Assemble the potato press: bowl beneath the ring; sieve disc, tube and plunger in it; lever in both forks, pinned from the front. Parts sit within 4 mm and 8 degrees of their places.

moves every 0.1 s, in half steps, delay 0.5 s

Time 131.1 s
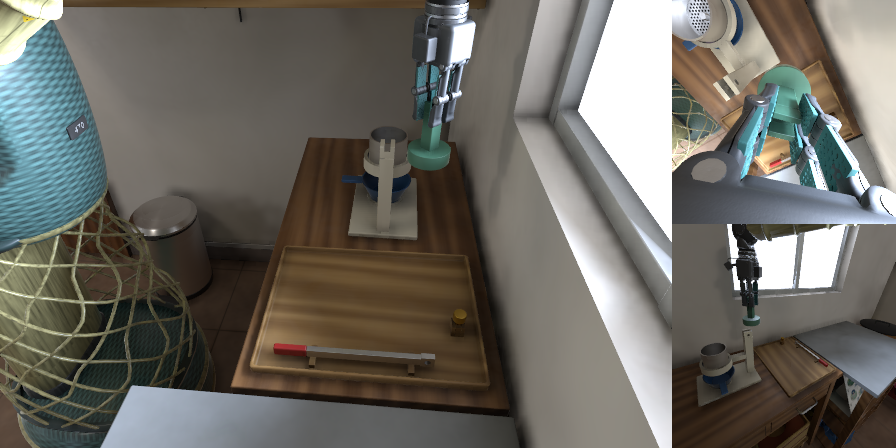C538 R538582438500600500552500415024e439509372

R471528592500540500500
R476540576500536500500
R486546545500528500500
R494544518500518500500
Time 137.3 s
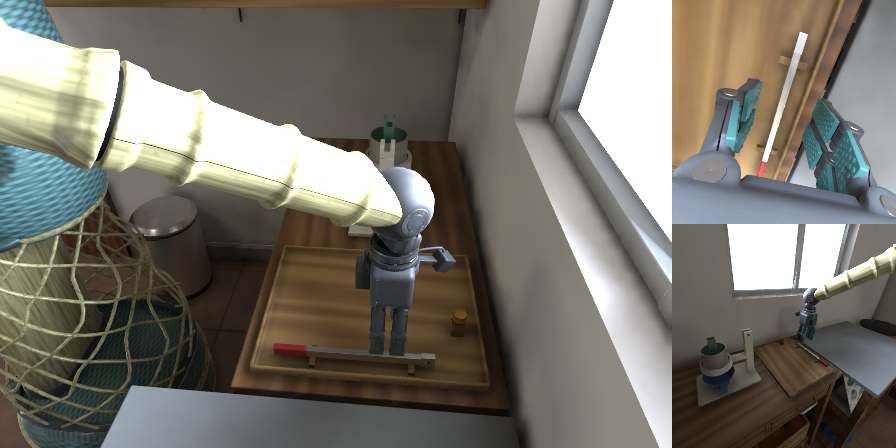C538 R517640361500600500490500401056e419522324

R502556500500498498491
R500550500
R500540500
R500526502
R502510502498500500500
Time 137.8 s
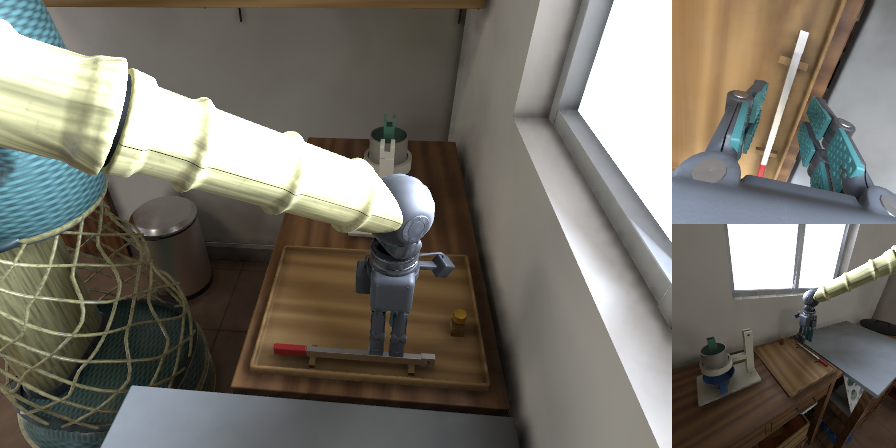C538 R517645361499600500490500400027e422525325

R500502502
hold
hold
R500498500500500500476
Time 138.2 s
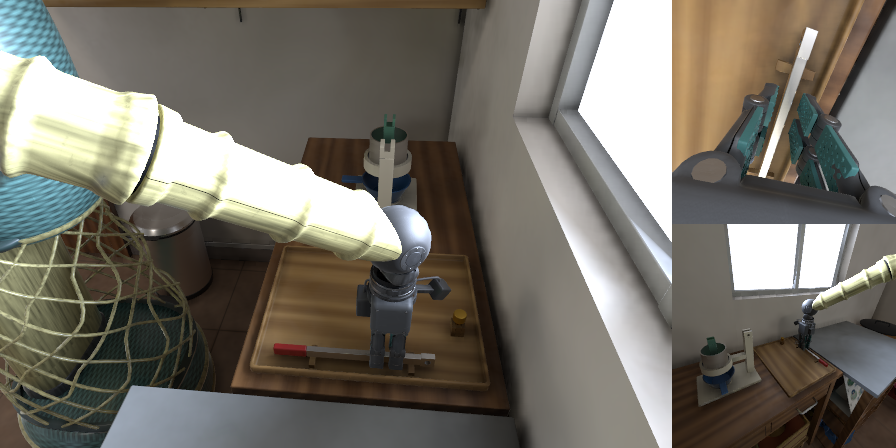C538 R518655361500600501491500400024e425530326

hold
hold
hold
hold
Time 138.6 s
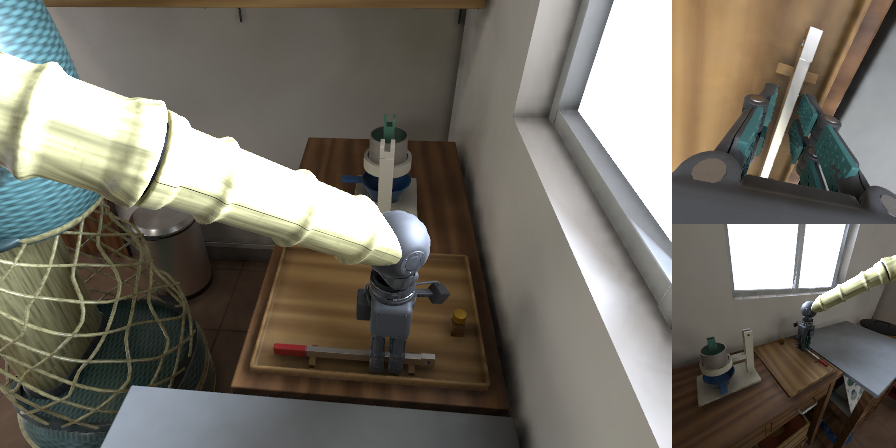C538 R518656361500600500491500400024e425530326

hold
R500474500500502500500
R500444502500508500500
R497414514500520500500
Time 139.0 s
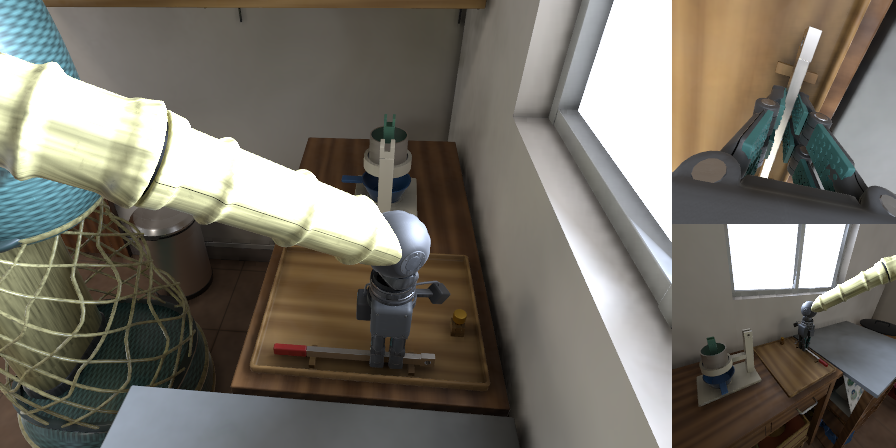C538 R518656361500600500491500400010e425530326

R491402531500532502500
R487404551500536502500
R483416567500538502500
R478428578500538502500
R477434586500536502500e497438554
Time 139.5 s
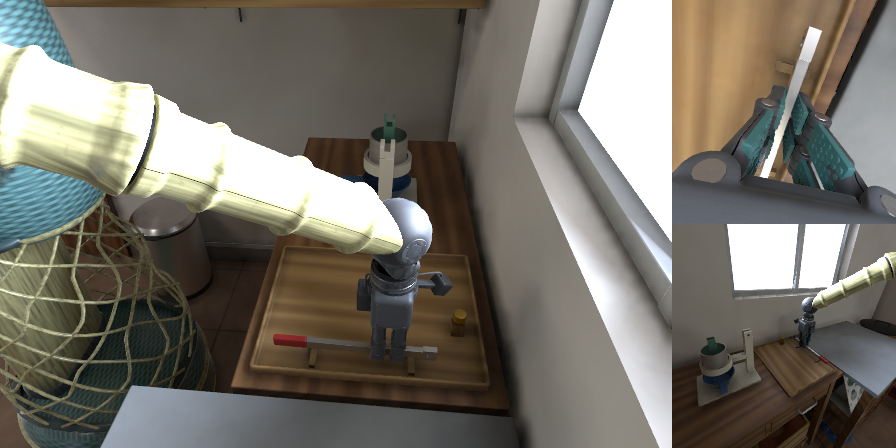C538 R517646361501600500484500401010e422524326

R481440591500534502500e498442558
R485444593502536502500e502446560
R489446595502536500500
R491448594502536500500
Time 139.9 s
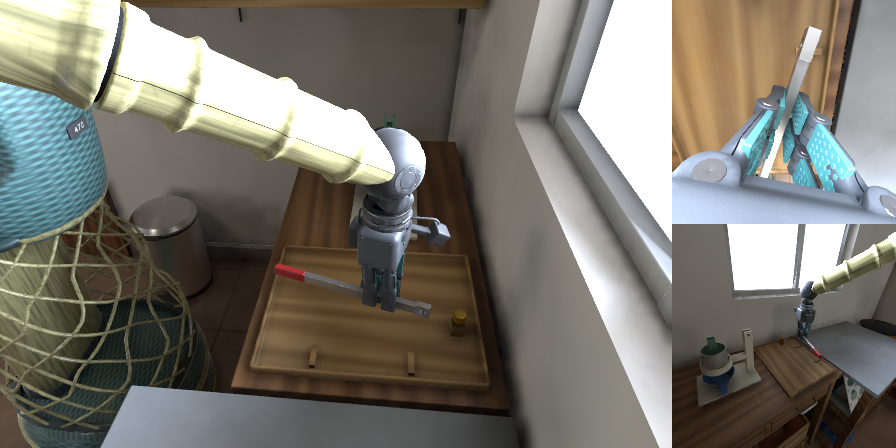C538 R514628375500600500456500410010e419510333

R497450596500536502500
R502452599500536502500
R508454601502536500500
R510458599502538500500
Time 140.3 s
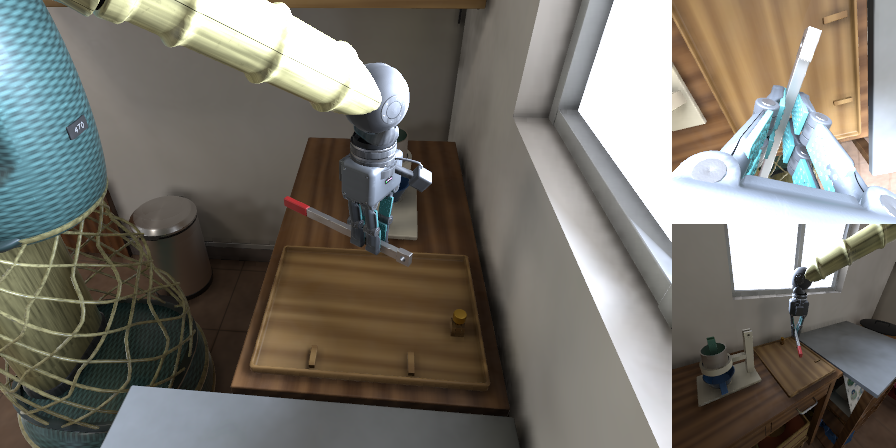C538 R511616395500600500434500425010e419498346

R514462598502536500500e515488568
R520464598502536500500e520500558
R524468599500536500500e527512551
R526470599500536500500e531518551
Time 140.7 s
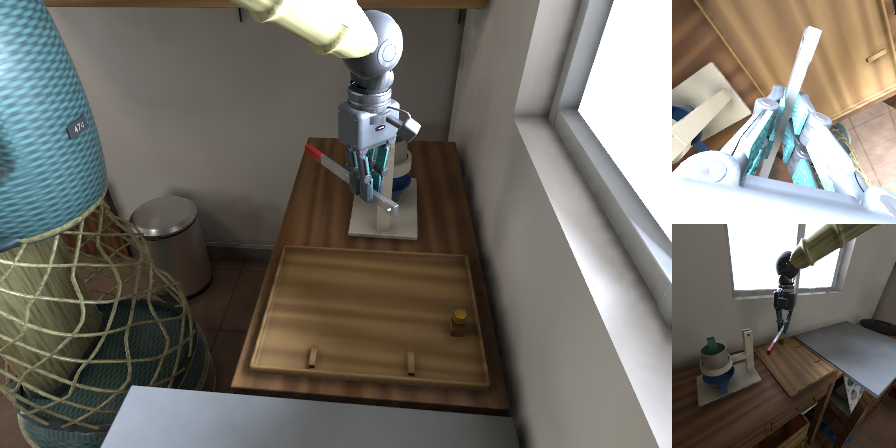C538 R511606416500600501415500447010e420489363

R530474599502536500500e533524551
R533478596502534500500e533528553
R532492582502532500500e533530549
R526506565502530498500e531534533
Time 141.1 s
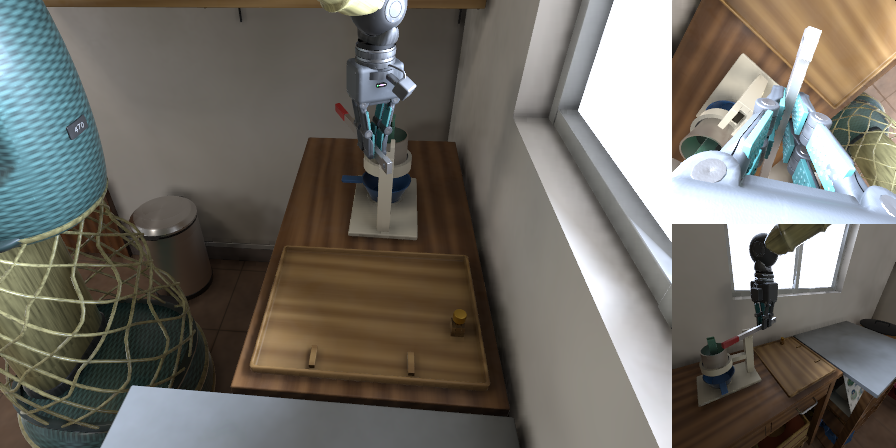C538 R515599437500600501404500473010e425488377

R514524540502522498500e525530516
R507534515502514498500
R502522502502508498500
hold
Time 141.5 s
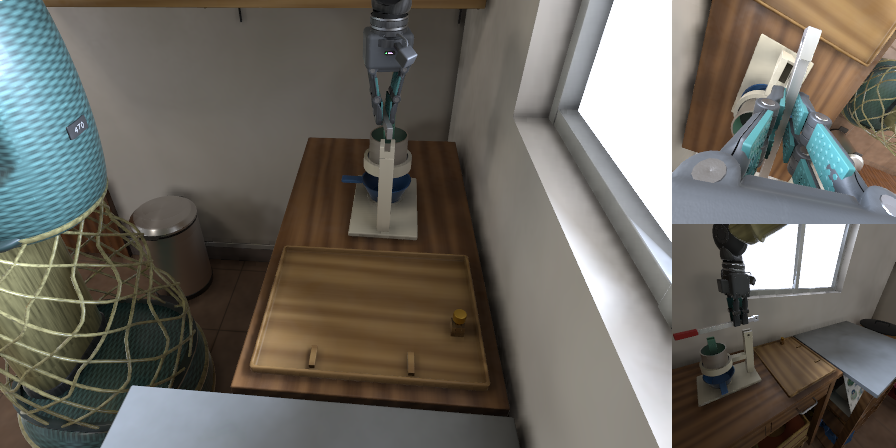C538 R522595457500600501400500499010e432494389

hold
R498498500
hold
hold
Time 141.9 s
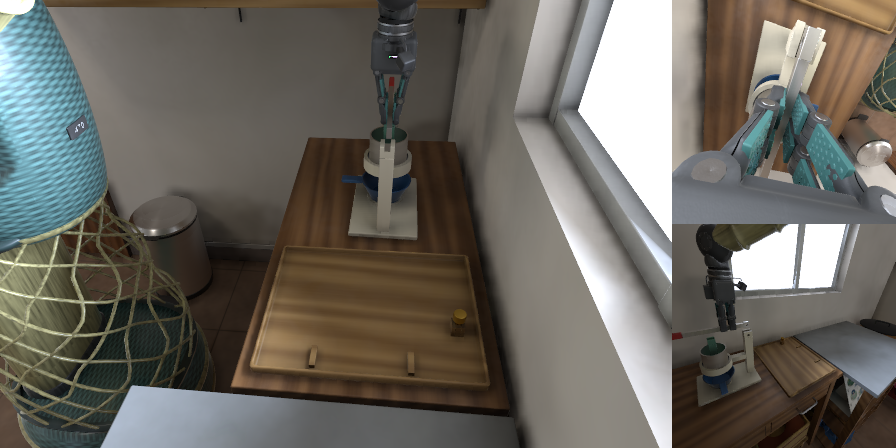C538 R524601463501600502401500511010e436499393

R498500500
R498504500502498500500
R498508498
R500508498
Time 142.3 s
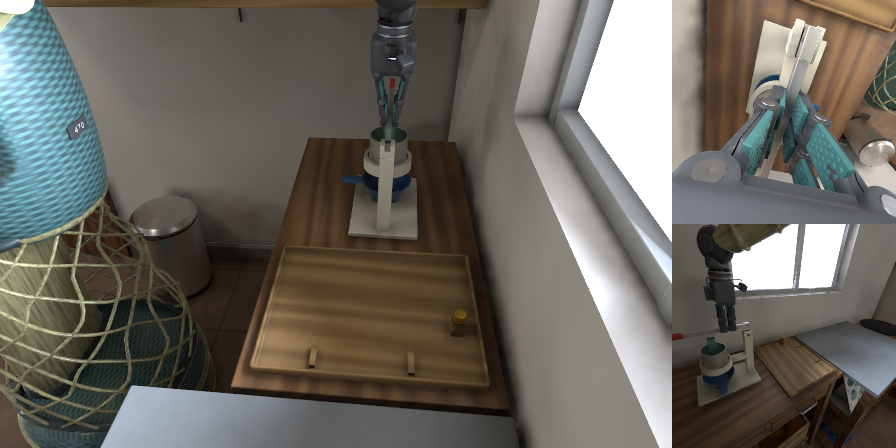C538 R524601463501600502401501511010e436499393

R500508500
R500510502
R498510502
R498512502
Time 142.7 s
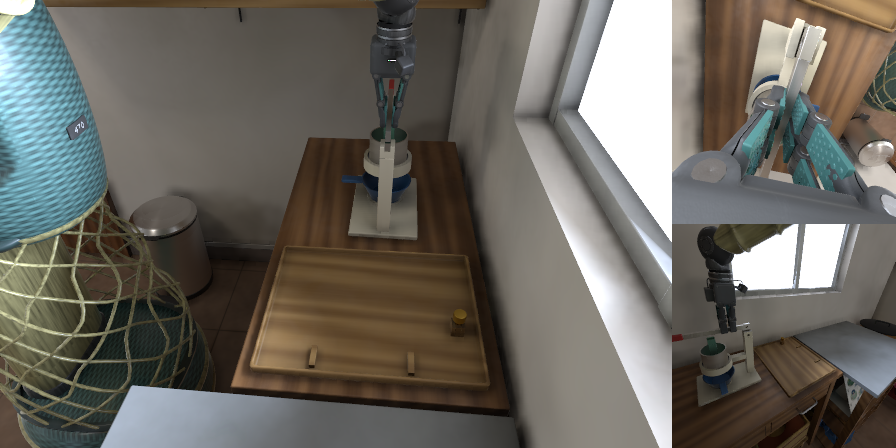C538 R524602463501600502401500511010e436499392

R500492498
R500484498500500500500
hold
hold
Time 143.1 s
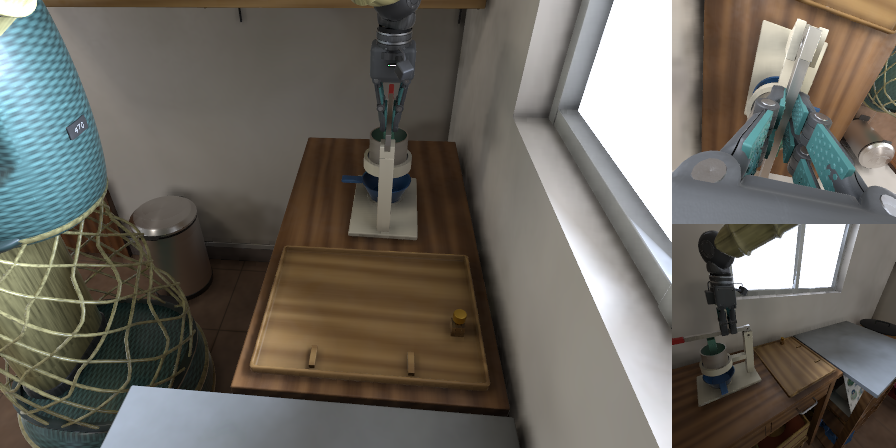C538 R524604463501600501401500511010e437500393

hold
hold
R500494500
R500494502
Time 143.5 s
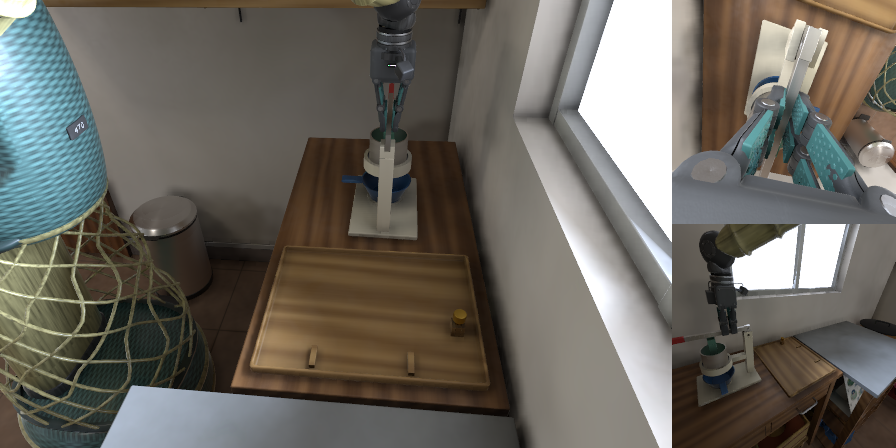C538 R524603463501600502401500511010e437500392

R500494500
R498496500
hold
hold
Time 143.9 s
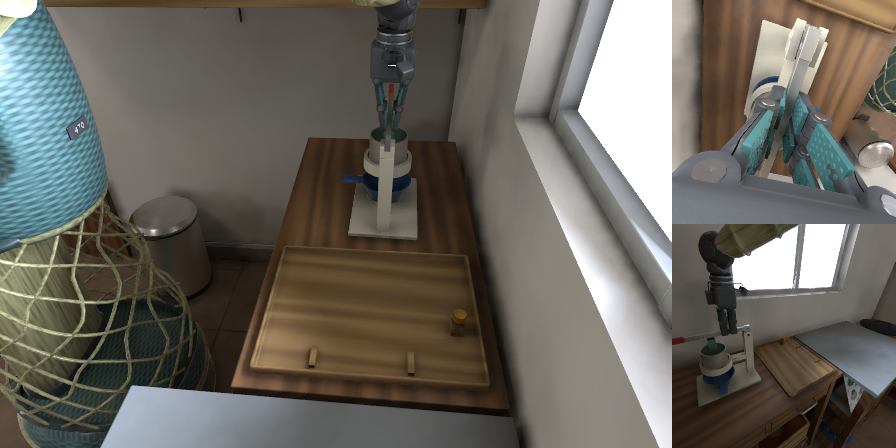C538 R524603463501600502401500511010e437500392

hold
hold
hold
R498502502
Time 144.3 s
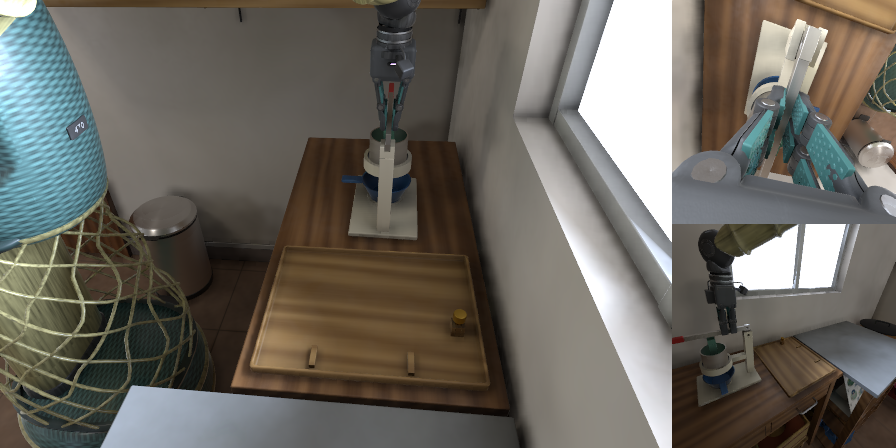C538 R524603463501600502401500511010e437499392

R498506502
R500510500
R500510500
R500508500
R498508500
R498508500
R500508500
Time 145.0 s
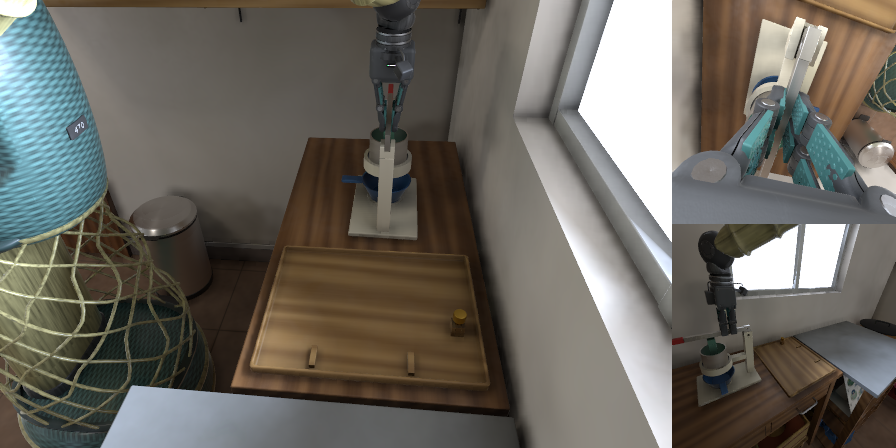C538 R524604463501600502401500511010e437500392

R500508500
R500508500
R500506502
hold
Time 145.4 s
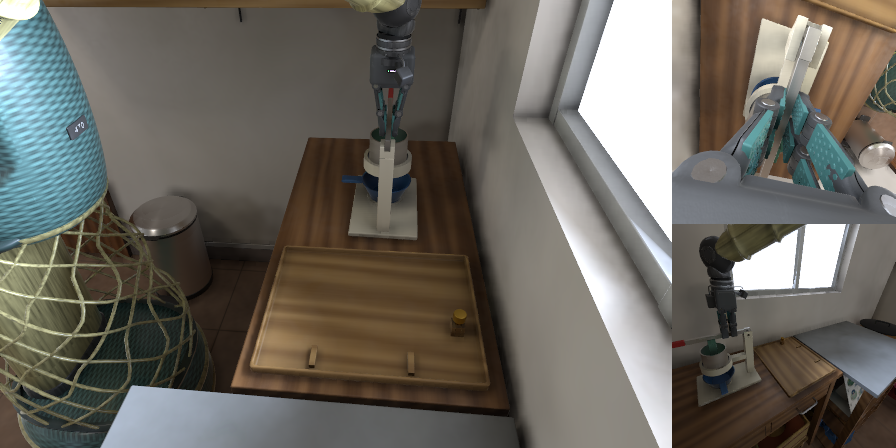C538 R524607463500600502401500511010e438501392

hold
hold
R498500500500500500516
hold
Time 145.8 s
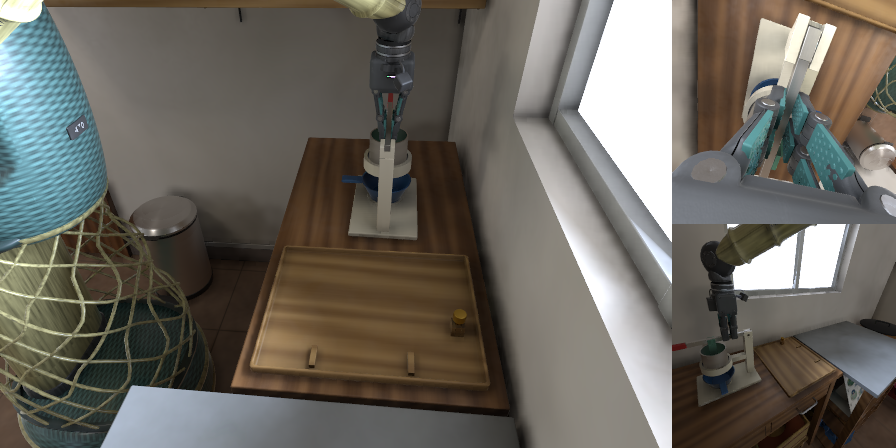C538 R524609463500600502401500511010e439502393

hold
hold
hold
hold
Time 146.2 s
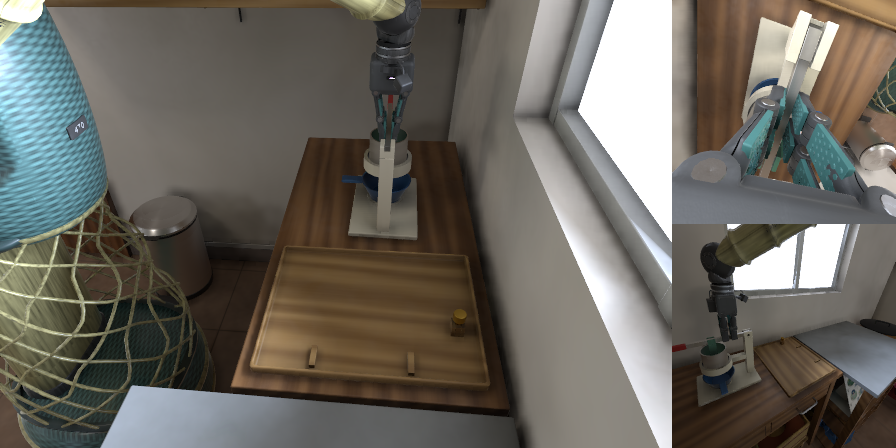C538 R524609463501600501401500511014e439502393

R500474500500496500500
R500448498500488500503
R501432492500466500500
R501434486500444500503
R507448475500432500500
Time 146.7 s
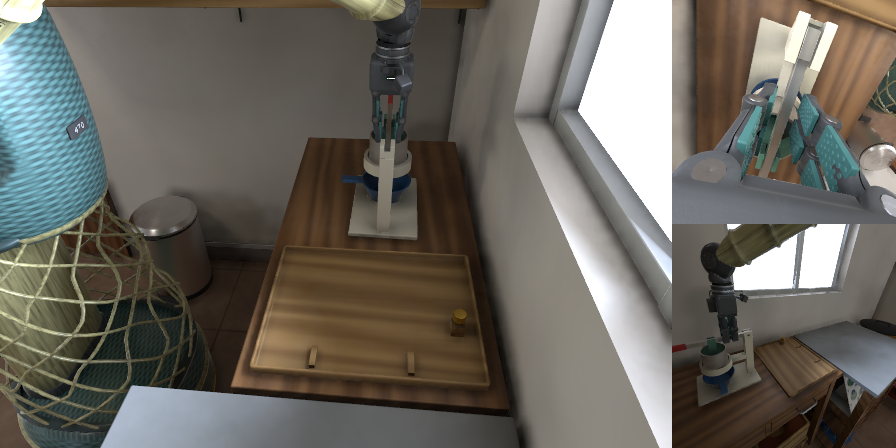C538 R524609463500600502401500511026e439502393

R510466463500428502500
R514482455500428502503
R517496447500428500506
R518512439500426500500
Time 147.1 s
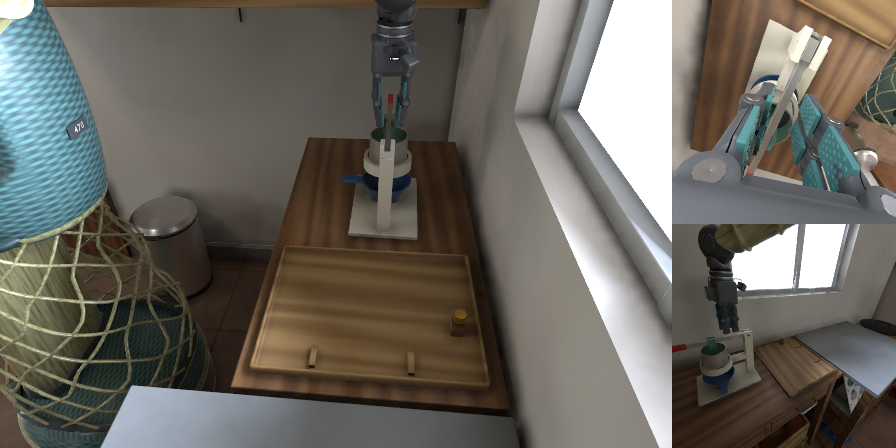C538 R524596461500600502401501486031e436500388

R519522433500428500500
R521534428500428500500
R522542424500426500505
R522548420500426500500
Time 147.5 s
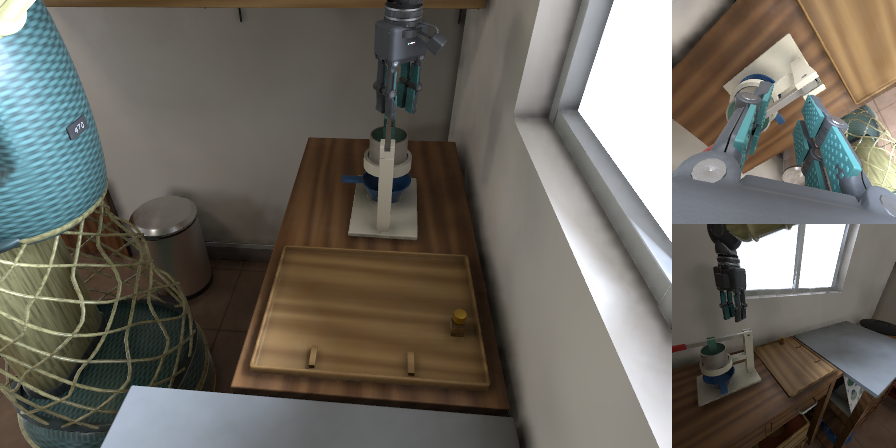C538 R527592452499600501422500437037e437505376

R524550418500428500500
R524552418500428500500
R524552418500428500505
R524552418500428498500
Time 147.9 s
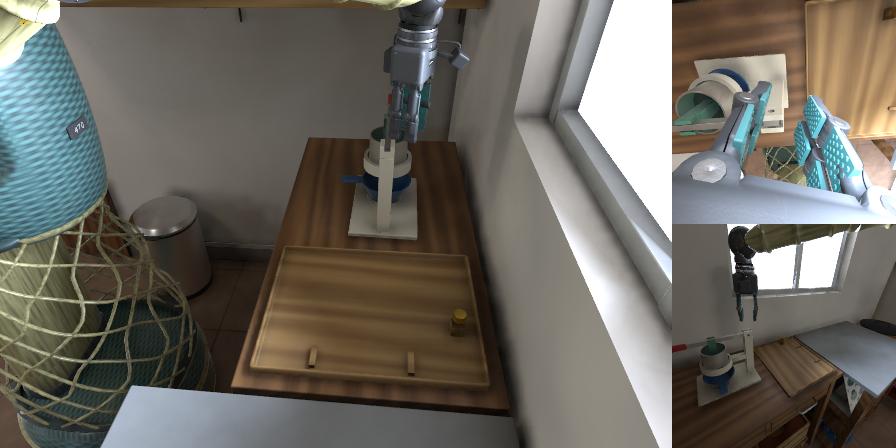C538 R532598436499600501467500406042e439515363

R526552416500428498503
R526552418500428500500
R524552418500426500500
R524552418500426498500
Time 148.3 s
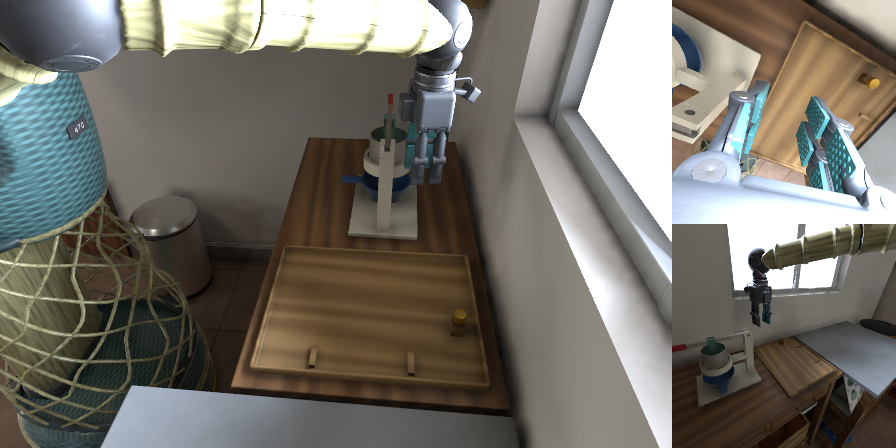C538 R537610418499600500520500402047e440527352

R524552418500428498505
R524550420500430500500
R521548426500432500500
R518538439500446498500
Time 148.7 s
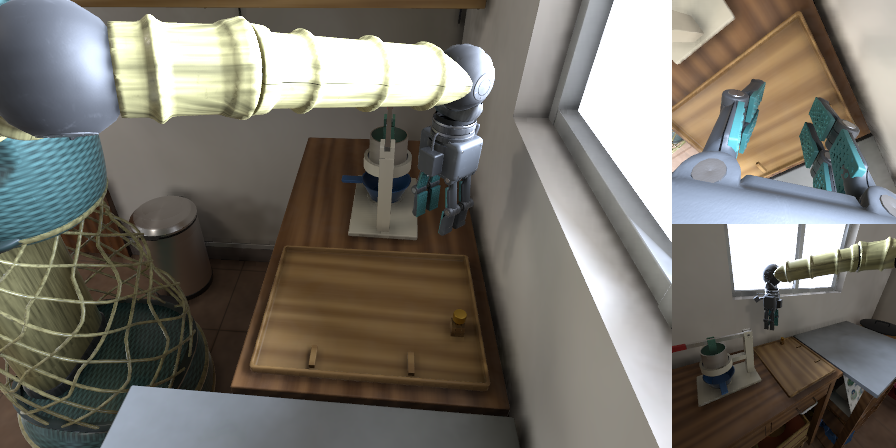C538 R542621400499600500568501427050e440538343

R512526459500462498500
R506512480500480500500
hold
hold
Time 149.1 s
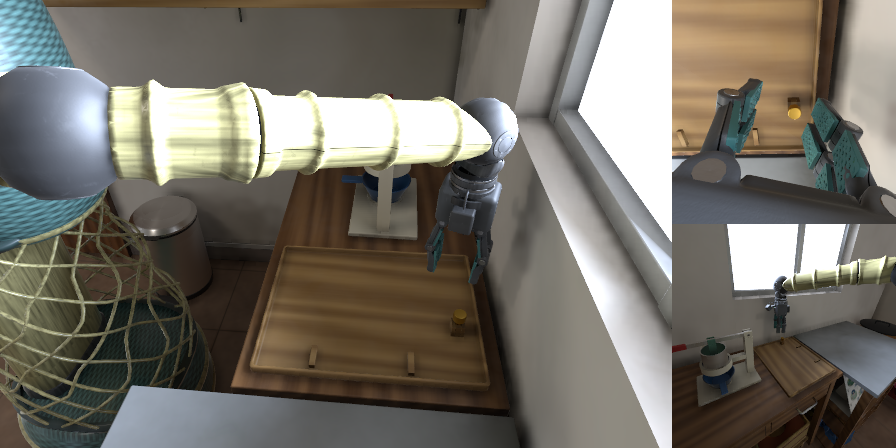C538 R547632382499600500596501471055e439549337

hold
R500524502498500498489
R500552502498500500481
R500564502500500500500
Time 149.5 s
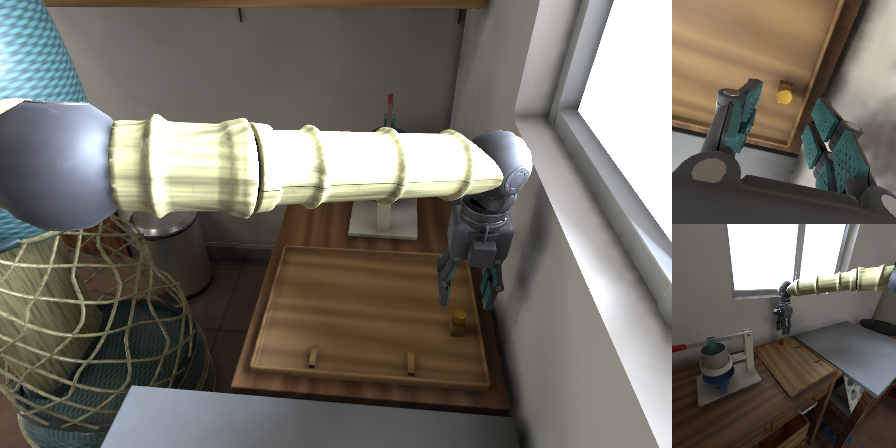C538 R549636376500600500599501489055e439553335

R502554500
R500534500
R500514502
hold
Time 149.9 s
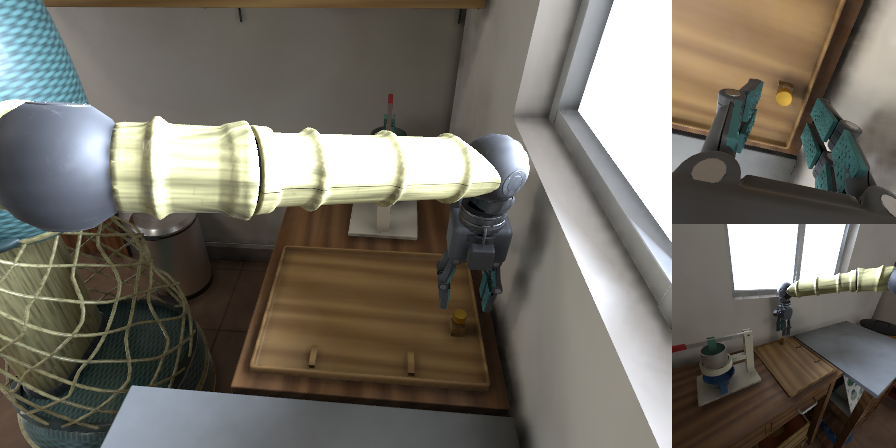C538 R549641377500600500599500489038e440555336

R498500502
R498500500500500500464
hold
hold
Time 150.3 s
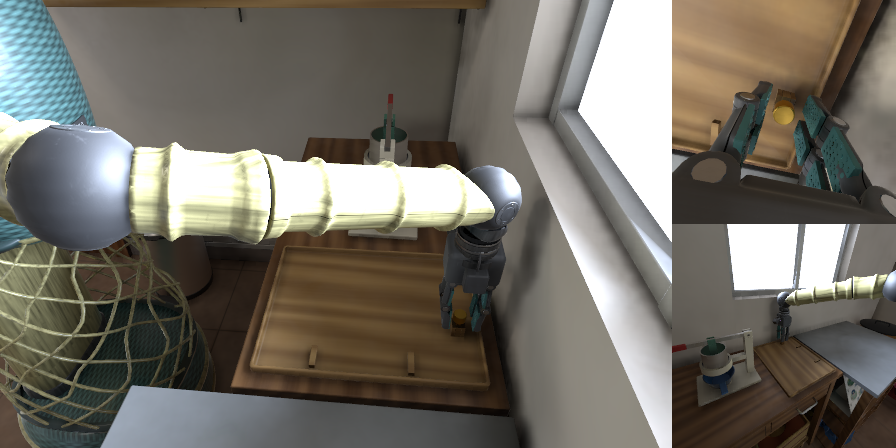C538 R550650377500600500599500489036e441559336

R500498502
hold
hold
R500476502
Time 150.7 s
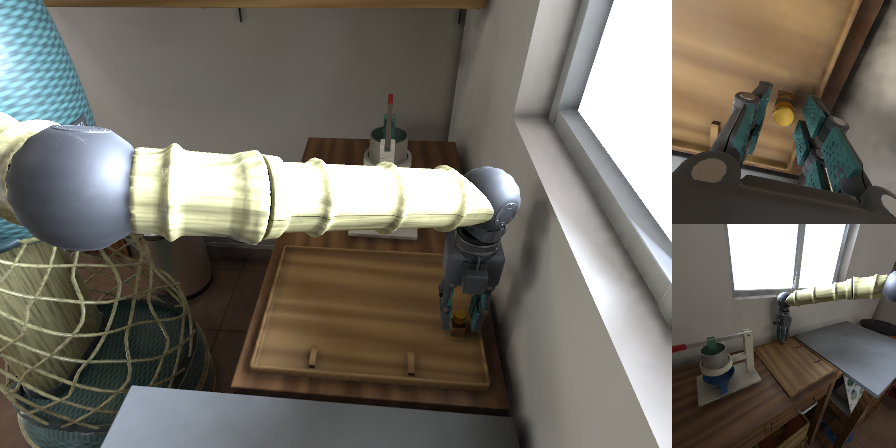C538 R549650377500600500599500489022e441559336

R500452502502502500500
R493436505510510499500
R483438512520520496500
R461452526531532493500
R438462540537538490500
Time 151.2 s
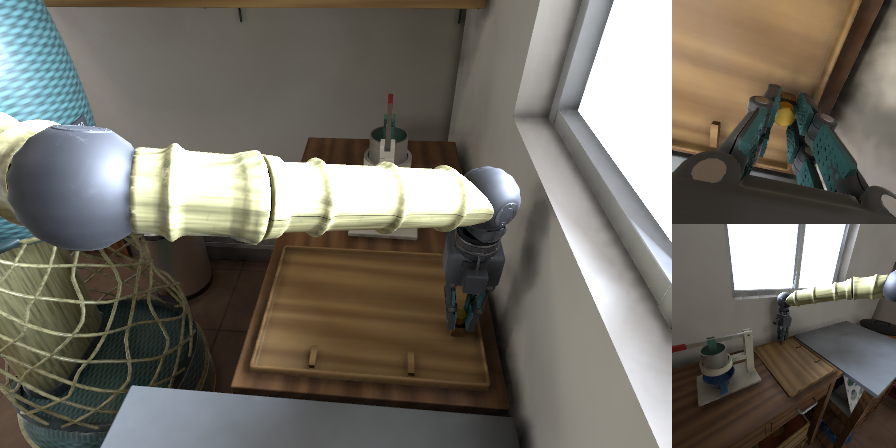C538 R549648377500600500599500489018e440558336

R424470553540540486500
R420474560542542484500e413496407
R421476569540544480500e414494417
R425478569538542478500e422494432
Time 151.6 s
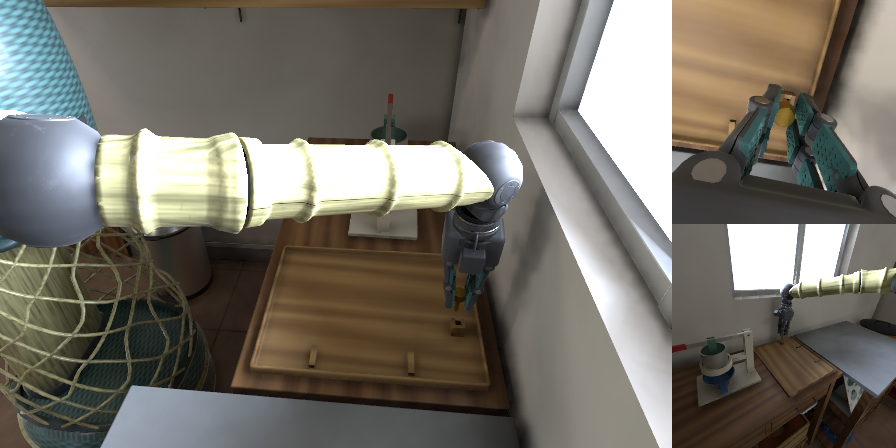C538 R545636380504599513597499475018e434554327

R436480562532536479500
R449482553526530480500
R457484550522528480500
R463486547518526482500
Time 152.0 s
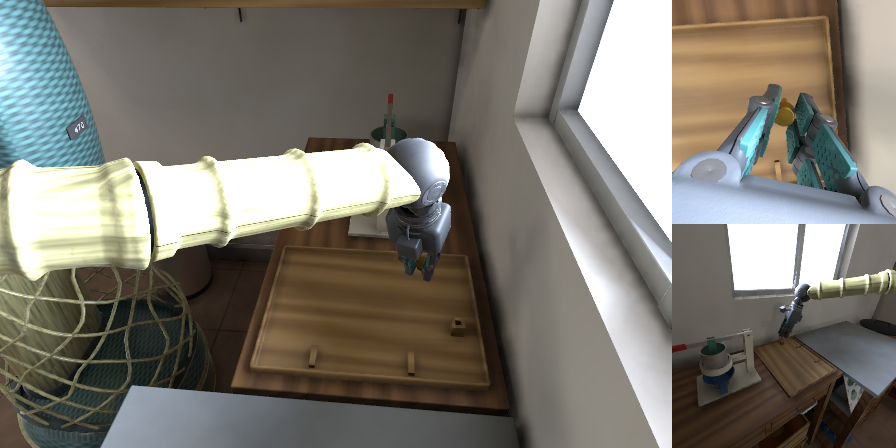C538 R529630392525590536584498446018e416552308

R465486545516522483500
R470488541514520483500e488538483
R472490539514520483500e490572477
R472488541514524479500e496582481
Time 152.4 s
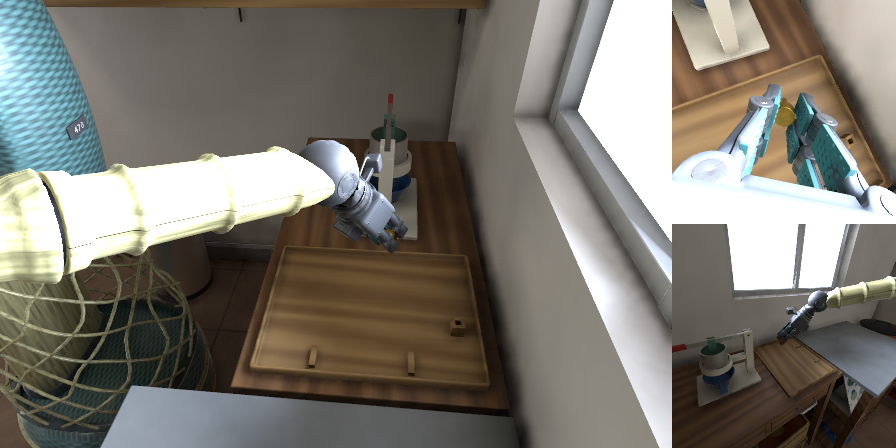C538 R518626404548576543568499426018e405548301

R471484549514526475500e505584490
R470484555513528473500
R470482561513530471500
R466480575511536465500
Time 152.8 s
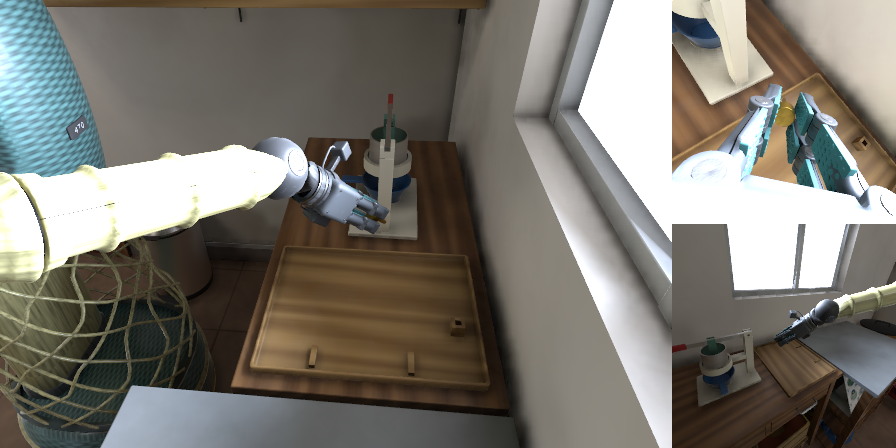C538 R511624413564565542555500417018e403554298

R465476587512542459500
R467474591510542457500
R476478582506540460500
R492482565502536464500e594568624
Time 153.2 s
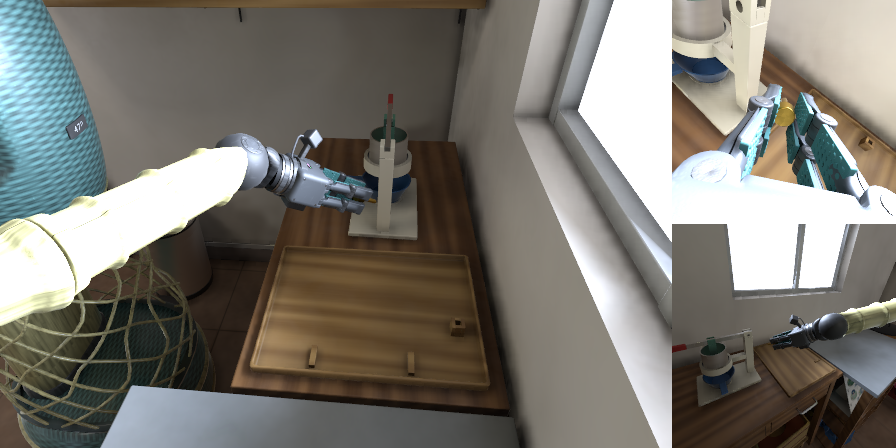C538 R504620425582547532537500407018e407571299

R507488549499534466500e572572608
R524494524499526474500e543552575
R529498507498516484500
R520500500499508494500
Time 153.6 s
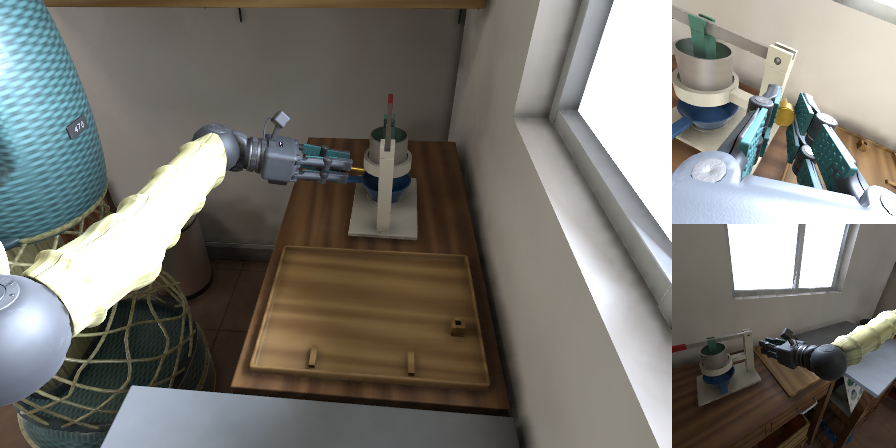C538 R498615442598519509509500400018e428587319

hold
hold
hold
hold
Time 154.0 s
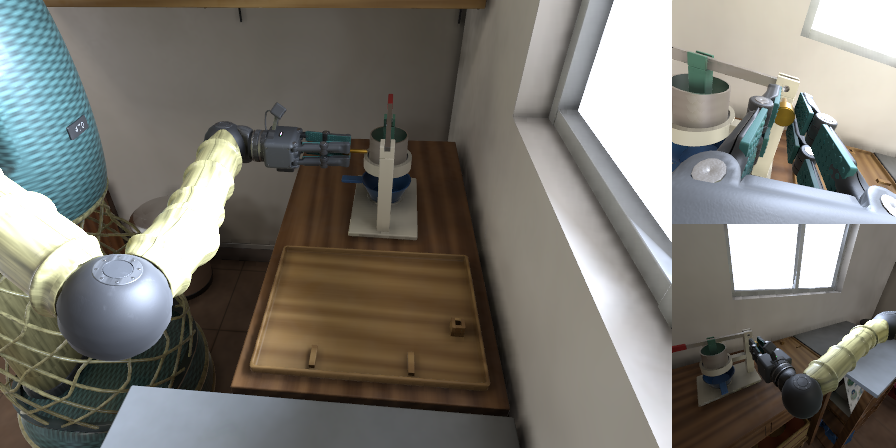C538 R502613448599500490490501401018e438598335

R506498501
R510494501
R510494499
R508494499
R510496499
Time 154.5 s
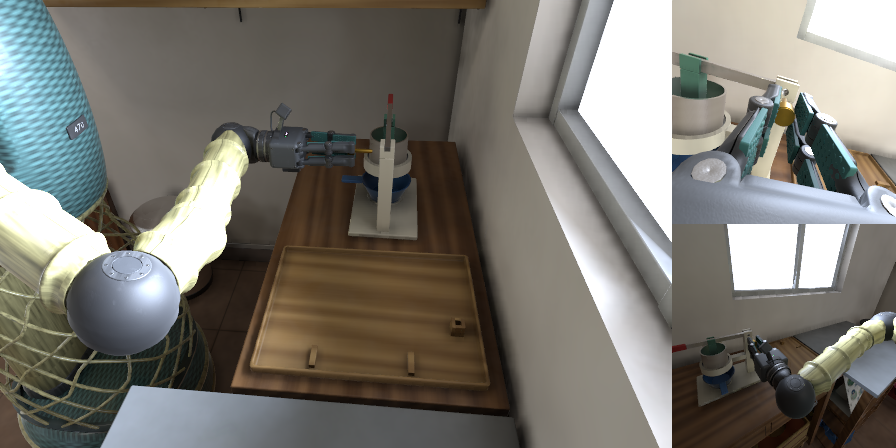C538 R502613448599500489489501401018e439598336

R512498501
R510498501
R510498499
R510500497
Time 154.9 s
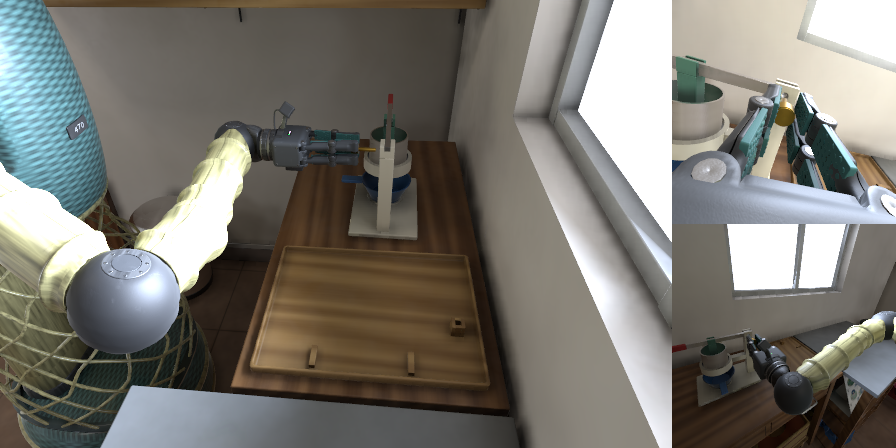C538 R504612448599500489489500401018e439597335

R512500499
R512500499
R510498499
R510498499
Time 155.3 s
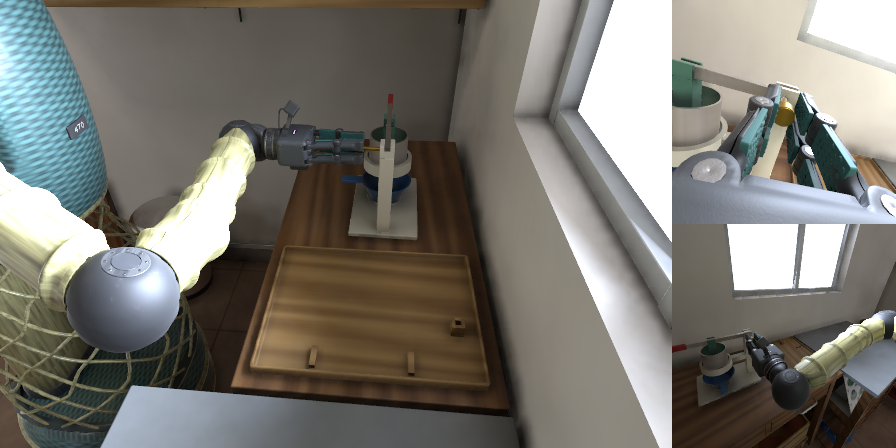C538 R507612448599500489489500401018e439596336

R510498499
R512500499
R512500499
R510500501
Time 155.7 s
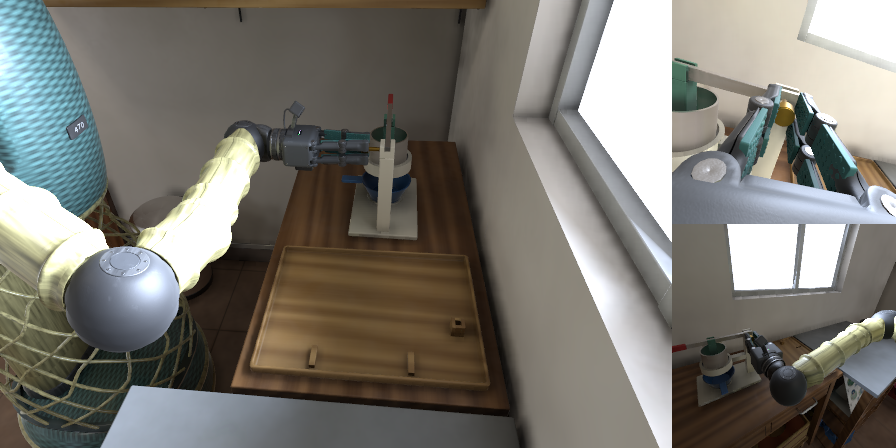C538 R509612448599500489489500401018e439596335

R510498501
R510498499
R510498499
R508500499
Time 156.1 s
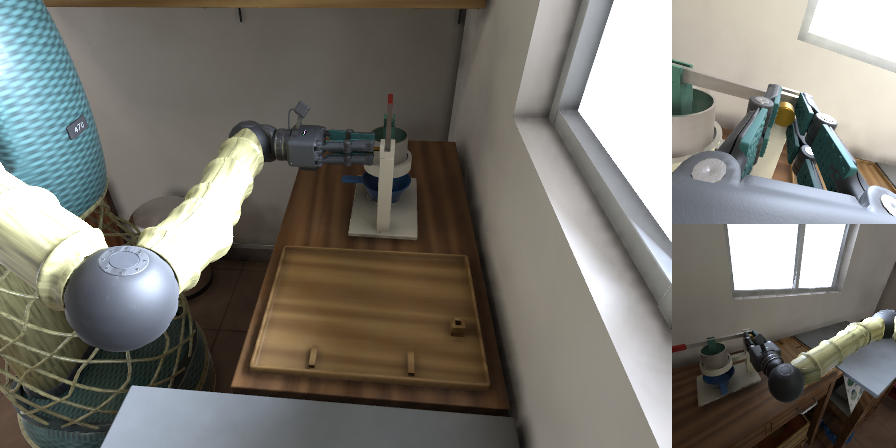C538 R512612447599500489489500401018e439596335

hold
R500500500
hold
hold
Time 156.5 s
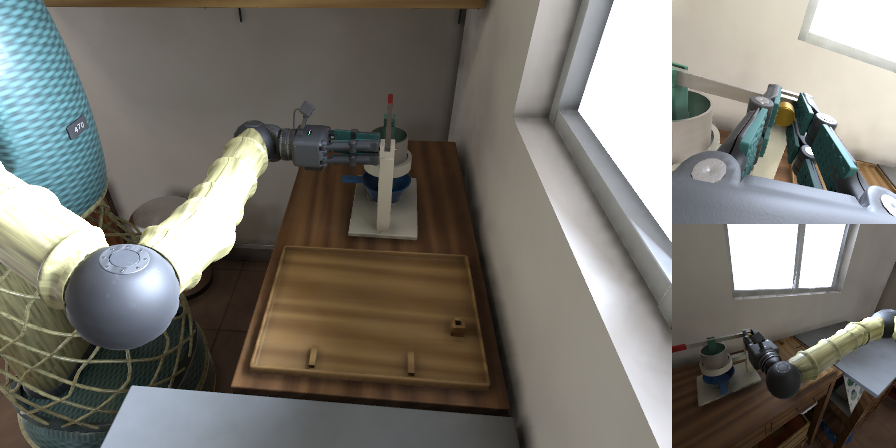C538 R514612447599500489489500401018e439595336

hold
hold
hold
R500500502500500498520
hold
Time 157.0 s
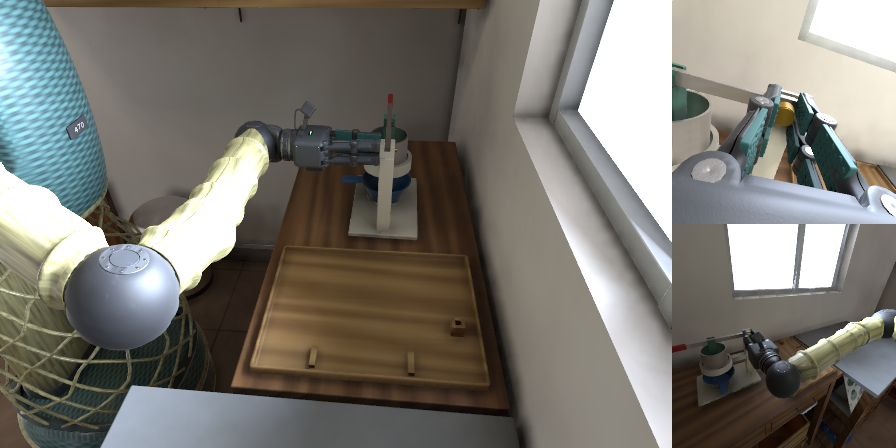C538 R514612447599500489489500401018e439595336

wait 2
R488498501
R461498504
R435490508500500500522
R417478510
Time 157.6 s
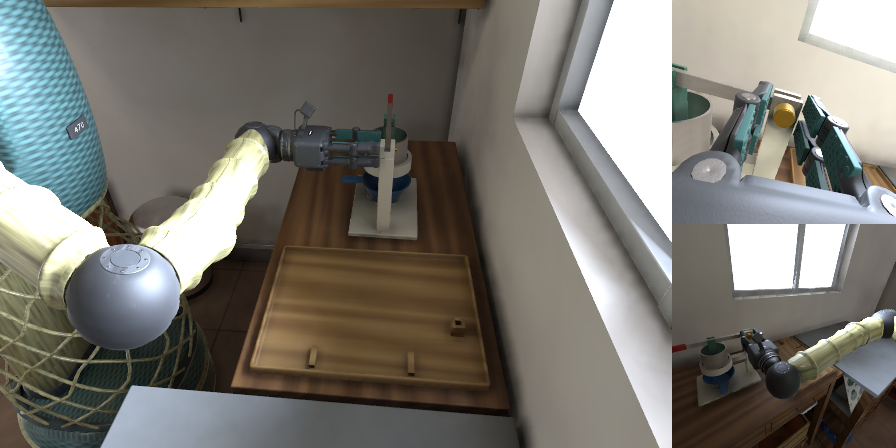C538 R514612447599499489489501401038e440596336

R417470510500500500529
R435474508
R457482506
R481492504
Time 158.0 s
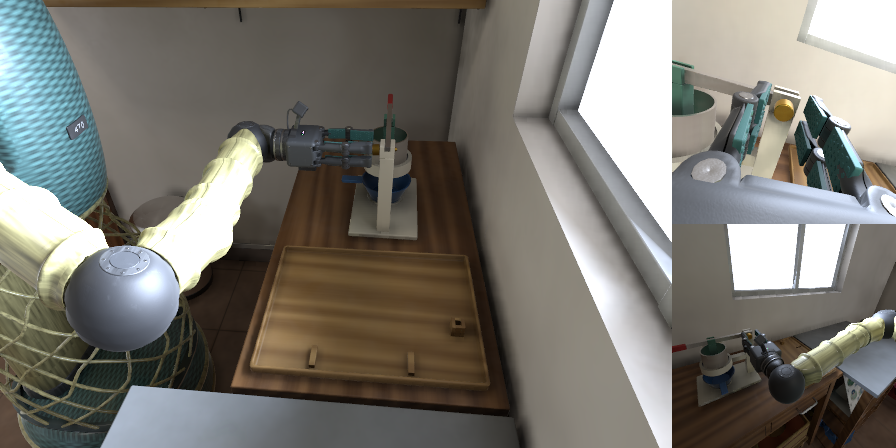C538 R507611448599499489489501401041e439596335

hold
hold
hold
hold
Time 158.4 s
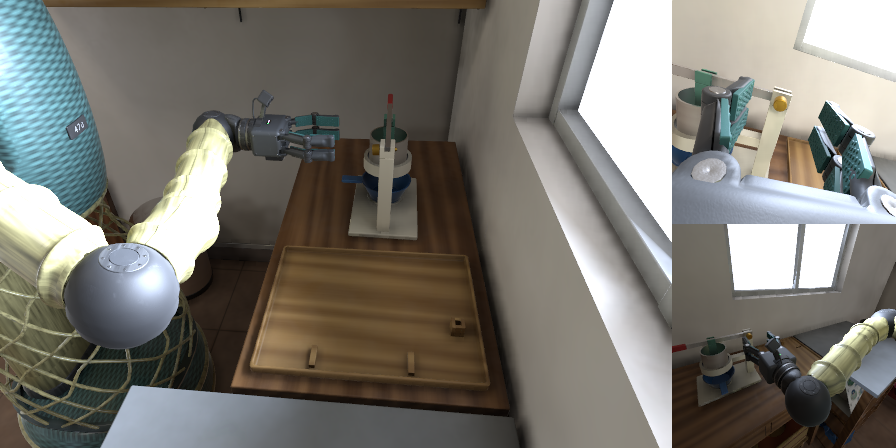C538 R492606450599499489489501401070e440595336

hold
hold
hold
hold
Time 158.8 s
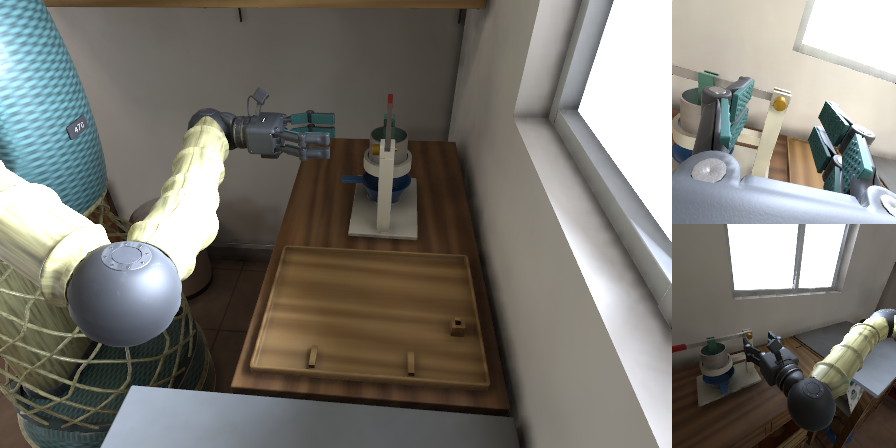C538 R492605450599499489489501401070e440595336

hold
hold
hold
hold
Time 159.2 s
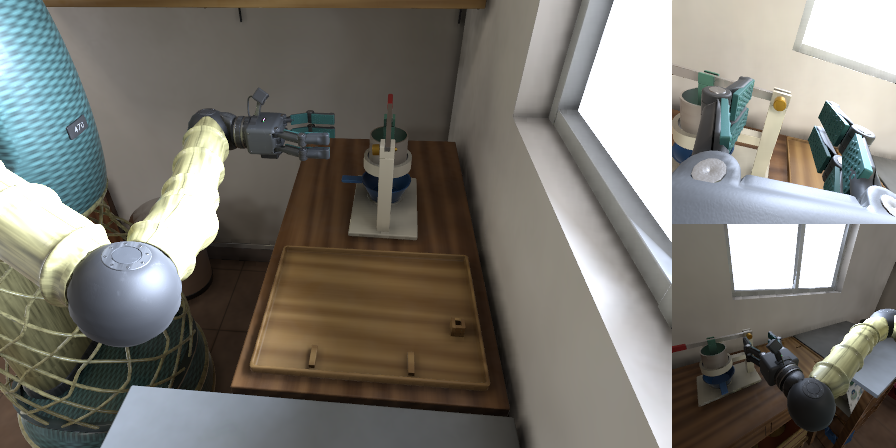C538 R492606450599499489489501401070e440595336

hold
hold
hold
hold
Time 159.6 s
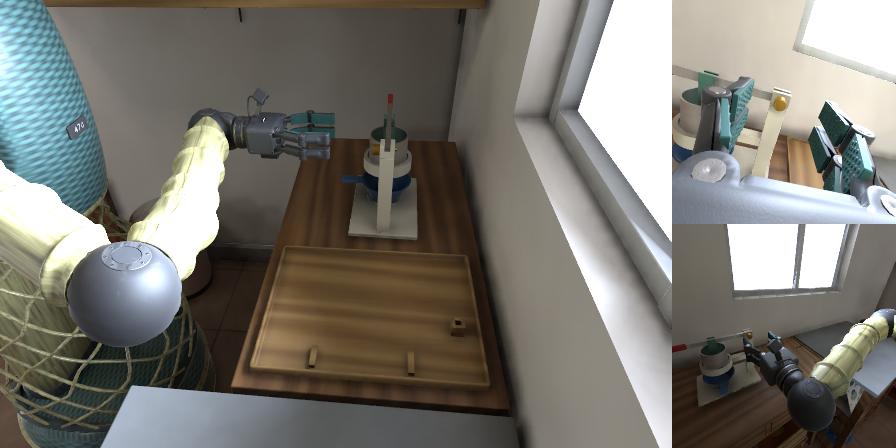C538 R492606450599499489489501401070e440595336

done
